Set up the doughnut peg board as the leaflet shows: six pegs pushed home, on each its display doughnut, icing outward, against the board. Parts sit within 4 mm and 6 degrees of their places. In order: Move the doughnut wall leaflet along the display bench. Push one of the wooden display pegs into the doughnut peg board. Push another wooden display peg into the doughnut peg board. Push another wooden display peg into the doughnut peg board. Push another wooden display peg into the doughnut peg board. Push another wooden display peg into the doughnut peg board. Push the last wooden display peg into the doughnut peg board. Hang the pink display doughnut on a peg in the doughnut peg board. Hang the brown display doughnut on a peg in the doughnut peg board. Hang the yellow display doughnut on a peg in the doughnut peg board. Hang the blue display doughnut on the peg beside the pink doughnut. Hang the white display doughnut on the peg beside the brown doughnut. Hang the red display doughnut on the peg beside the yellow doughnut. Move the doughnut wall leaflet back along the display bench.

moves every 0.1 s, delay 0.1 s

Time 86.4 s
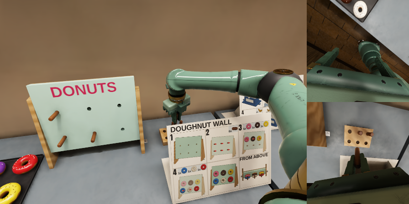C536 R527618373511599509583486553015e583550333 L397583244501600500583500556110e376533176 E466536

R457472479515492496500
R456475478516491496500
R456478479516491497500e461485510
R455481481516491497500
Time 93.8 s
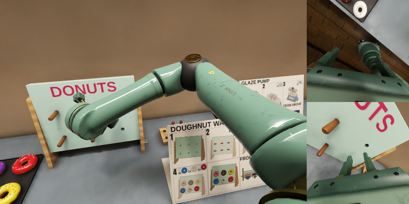C536 R467596359502565576552435555034e533541338 L397582244501600500583499556110e376533175 E466536

R551506512481507502500
R551506514481506502500
R550507516482506502500
R548509518482506502500
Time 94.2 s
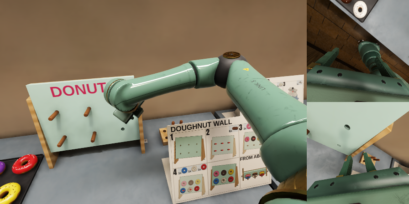C536 R486599364505581558559451564034e551541340 L397582244501600500583499556110e376533175 E466536

R547512520482506502500
R545514523482506502500
R542516525482506502500
R539521526482506501500
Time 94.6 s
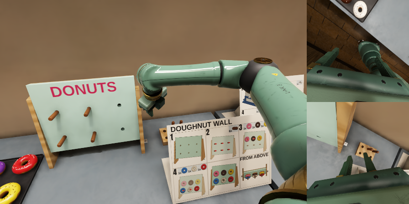C536 R507606374507595530567473569034e573545337 L397582244501600500583499556110e376533175 E466536

R536525527481505500500
R532529527482505500500
R530532526483505500500
R526534522486504499500e478514505
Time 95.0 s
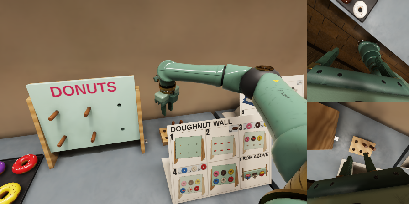C536 R520616384508600506572490569034e573549337 L397582244501600500583499556110e376533175 E466536

R520534518489503499500
R512527510493502499500
R507520504
R502511501
